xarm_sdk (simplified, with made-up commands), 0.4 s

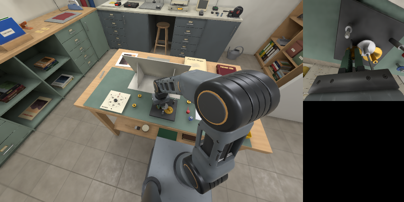R 364 219 67, 0 0 -100, 47 -88 1, 10. Camera 9 184 630, 55 14 -83, 25 -97 0
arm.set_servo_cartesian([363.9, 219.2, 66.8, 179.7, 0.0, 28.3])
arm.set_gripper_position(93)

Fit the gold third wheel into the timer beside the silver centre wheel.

arm.set_servo_cartesian([363.8, 219.3, 59.8, 179.7, -0.1, 28.3])
arm.set_gripper_position(3)
